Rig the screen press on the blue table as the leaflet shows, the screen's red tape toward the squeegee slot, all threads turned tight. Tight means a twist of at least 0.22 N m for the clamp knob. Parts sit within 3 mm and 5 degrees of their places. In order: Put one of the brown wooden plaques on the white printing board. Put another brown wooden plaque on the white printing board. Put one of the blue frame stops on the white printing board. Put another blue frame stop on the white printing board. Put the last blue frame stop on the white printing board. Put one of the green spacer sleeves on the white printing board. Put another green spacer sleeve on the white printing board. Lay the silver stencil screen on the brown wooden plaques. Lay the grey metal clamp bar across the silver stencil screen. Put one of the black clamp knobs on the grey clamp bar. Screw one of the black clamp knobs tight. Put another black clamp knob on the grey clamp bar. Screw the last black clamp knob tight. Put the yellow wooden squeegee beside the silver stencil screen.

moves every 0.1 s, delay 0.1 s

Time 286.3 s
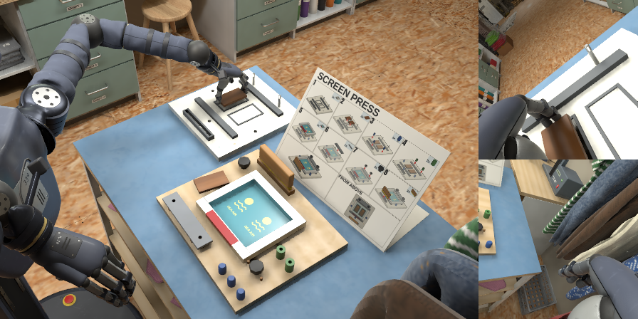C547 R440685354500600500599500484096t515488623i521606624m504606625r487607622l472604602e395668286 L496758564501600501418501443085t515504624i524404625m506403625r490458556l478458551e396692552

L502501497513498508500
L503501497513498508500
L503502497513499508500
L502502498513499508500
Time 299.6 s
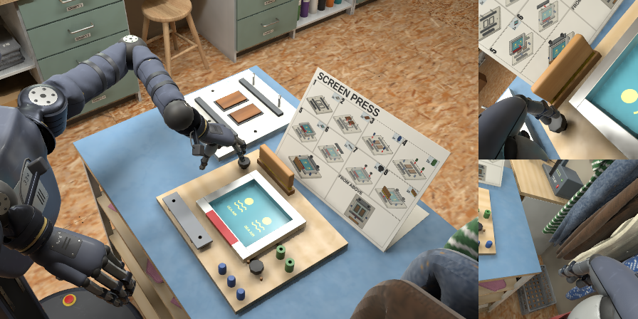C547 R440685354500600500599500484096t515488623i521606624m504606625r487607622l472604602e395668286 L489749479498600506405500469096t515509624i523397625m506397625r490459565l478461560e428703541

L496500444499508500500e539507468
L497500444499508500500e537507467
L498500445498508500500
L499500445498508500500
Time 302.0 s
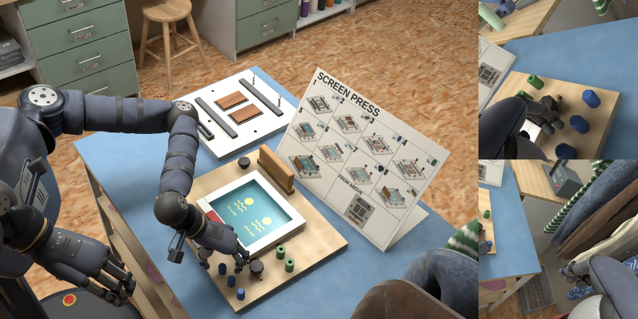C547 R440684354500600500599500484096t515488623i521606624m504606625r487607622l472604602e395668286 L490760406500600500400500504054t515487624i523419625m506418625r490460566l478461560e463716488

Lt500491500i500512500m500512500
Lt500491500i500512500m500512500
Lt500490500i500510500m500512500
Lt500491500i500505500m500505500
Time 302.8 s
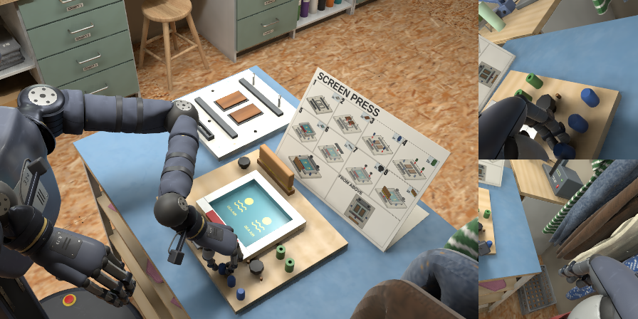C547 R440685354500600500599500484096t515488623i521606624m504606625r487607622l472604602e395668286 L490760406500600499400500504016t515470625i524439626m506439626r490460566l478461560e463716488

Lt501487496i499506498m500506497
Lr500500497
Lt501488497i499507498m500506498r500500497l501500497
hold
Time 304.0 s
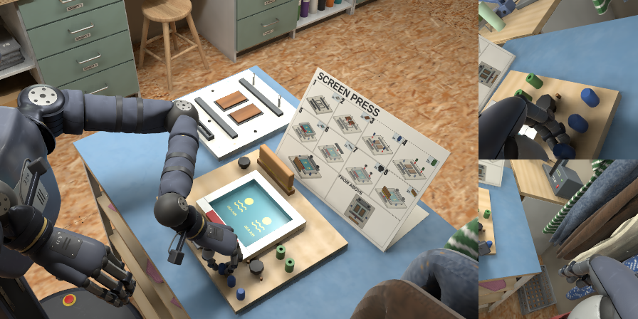C547 R440685354500600500599500484096t515488623i521606624m504606625r487607622l472604602e395668286 L490760406500600499400500504013t515468624i524441625m506440625r490459557l479460552e463716488

Lt502488497i499506499l500499499
L500498500m500506498r499499499
L500490500i499507498r499498499
L500481503
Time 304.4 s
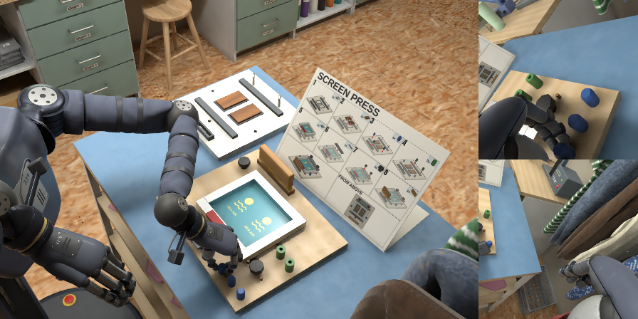C547 R440685354500600500599500484096t515488623i521606624m504606625r487607622l472604602e395668286 L490759406500600500400500503013t515468624i524440626m507440625r490458556l478459551e463715488

L498478517t501490497i499506498m499505498
L497480534t501492498i499504499m499504498
L497484546e487488544
L496488552t501493498m500503498e481488549
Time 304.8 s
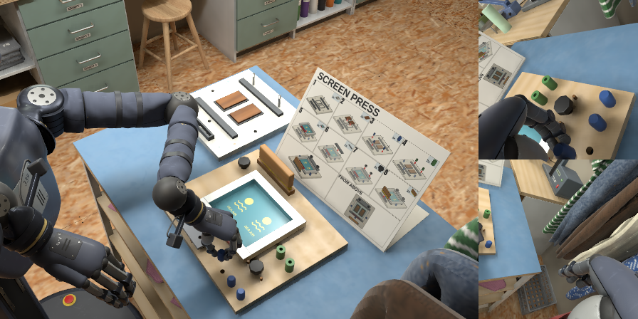C547 R440685354500600500599500484096t515488623i521606624m504606625r487607622l472604602e395668286 L490751415501600499400501504013t515468624i524440626m506441625r490457556l478459551e461710501

L495491554e475491550
L495493554m500503499r500500501e470492549
L495495553l500500501e466491547
L496495553t501491498m500504499
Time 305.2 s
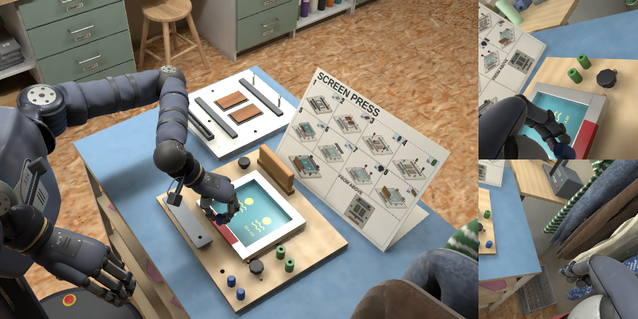C547 R440685354500600500599500484096t515488623i521606624m504606625r487607622l472604602e395668286 L488747436501600499400501503013t515469624i524441626m506440625r490457556l478459551e452708518

L496496554i499505498
L496496554t501492498r500500499l501500500
L496497554
L495497554t501493498i499504499
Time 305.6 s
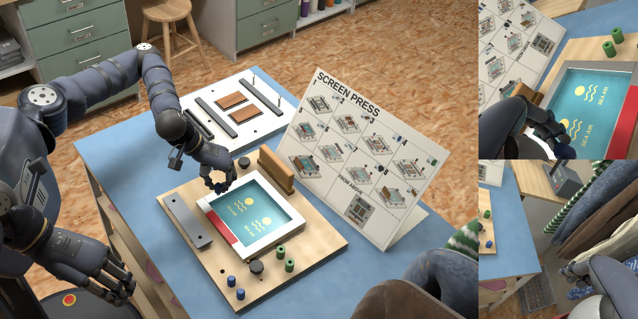C547 R440685354500600500599500484096t515488623i521606624m504606625r487607622l472604602e395668286 L487745459500600499400500504013t515469624i524441625m506441625r490457557l478459552e434703537

L495498554m500503499
L496498553
L496499554
L496499554
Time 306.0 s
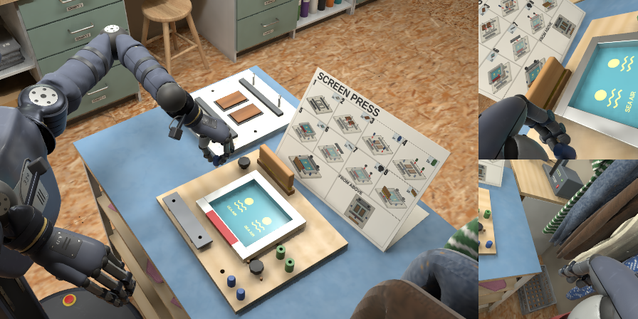C547 R440685354500600500599500484096t515488623i521606624m504606625r487607622l472604602e395668286 L485744486500600500400500504013t515469624i524440626m506440626r490457556l478459551e406695551

L496499554
L496500554
L496501554e467492502
L495501554
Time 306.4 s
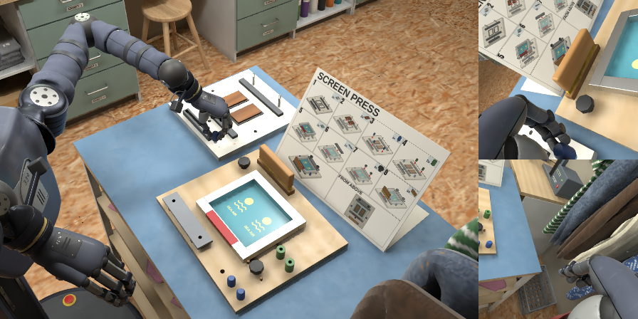C547 R440685354500600500599500484096t515488623i521606624m504606625r487607622l472604602e395668286 L484744510500600500400500504013t515469624i524440626m506440626r490457556l478459551e389690553

L496501554
L496502554
L496503553501500500500
L495503554
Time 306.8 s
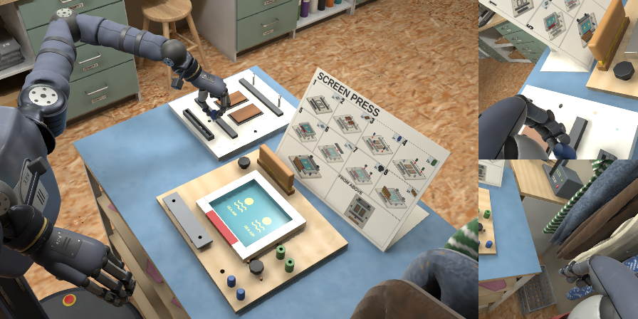C547 R440685354500600500599500484096t515488623i521606624m504606625r487607622l472604602e395668286 L483745530500600499400500504013t515469624i524440626m506440626r490457556l478459551e382688553

L495504554
L496505554e497504500
L496506553e503507501
L496507551e505507501
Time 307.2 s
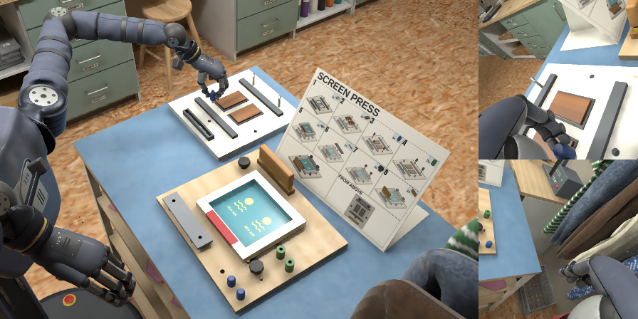C547 R440685354500600500599500484096t515488623i521606624m504606625r487607622l472604602e395668286 L481747557500600500400500503013t515469624i524440626m506440626r490457556l478459551e379688553

L497508545
L497509537
L498509524
L499509513
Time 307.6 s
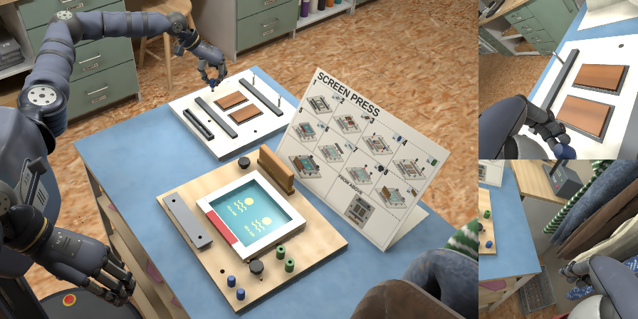C547 R440685354500600500599500484096t515488623i521606624m504606625r487607622l472604602e395668286 L480750574500600500400500504013t515469624i524440626m506440626r490457556l478459551e382690553

L499506505
hold
hold
hold
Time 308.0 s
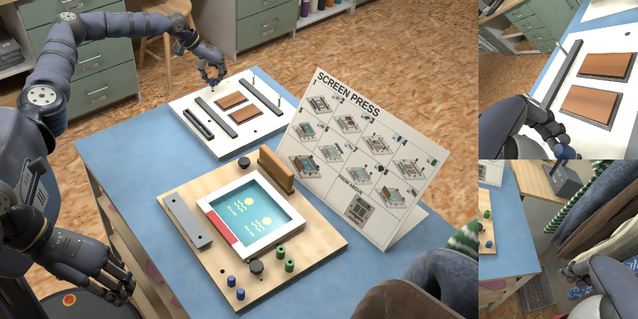C547 R440685354500600500599500484096t515488623i521606624m504606625r487607622l472604602e395668286 L480753577500600500400500504013t515469624i524440626m506440626r490457556l478459551e383691553

hold
L500503500500500499500
L499506500499500498500
L499505499
L500504500
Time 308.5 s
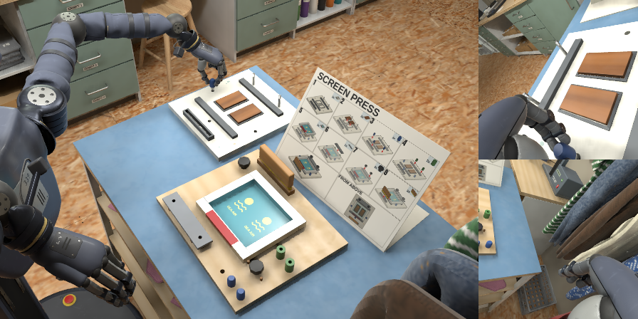C547 R440685354500600500599500484096t515488623i521606624m504606625r487607622l472604602e395668286 L480755577502600499400502504013t515469624i524440626m506440626r490457556l478459551e382691553

L500504500
L500504500
L500503500
hold
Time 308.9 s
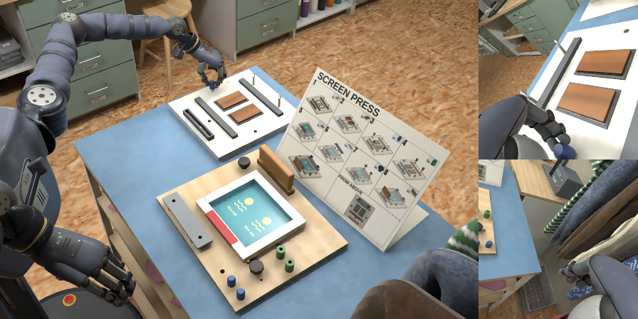C547 R440685354500600500599500484096t515488623i521606624m504606625r487607622l472604602e395668286 L480756577502600499400502504013t515469624i524440626m506440626r490457556l478459551e383691553

hold
hold
L500505499
L499510499500500501500
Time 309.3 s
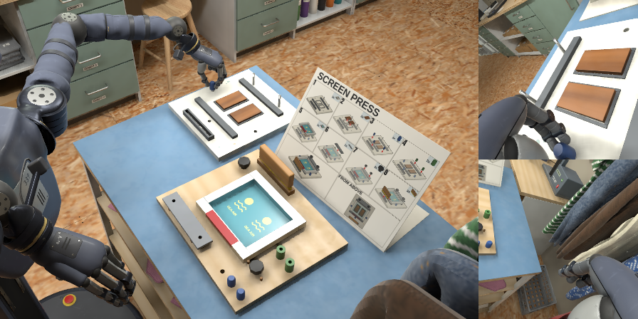C547 R440685354500600500599500484096t515488623i521606624m504606625r487607622l472604602e395668286 L480757577502600499400502504013t515469624i524440626m506440626r490457556l478459551e383691553

hold
L500502500
hold
hold
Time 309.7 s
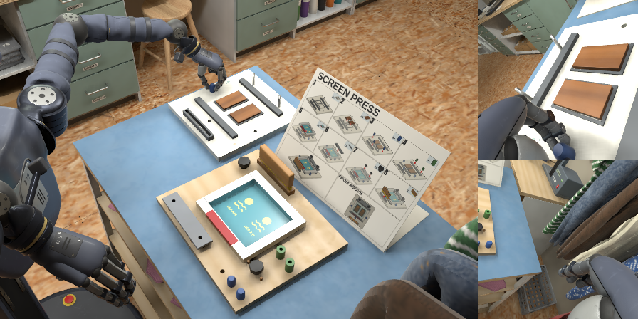C547 R440685354500600500599500484096t515488623i521606624m504606625r487607622l472604602e395668286 L480759577501600499400501504013t515469624i524440626m506440626r490457556l478459551e384691553

Lt501495499i499503499m500503499r500500501
L500500500t500498500i500501500m500501500r500501500
Lt500501500i500499500m500499500r500500499
L500498500t500502500i500498500m500498500r500500499
L500489499t500503500i500496500m500496500
L500481497t500504500i500495500m500495500
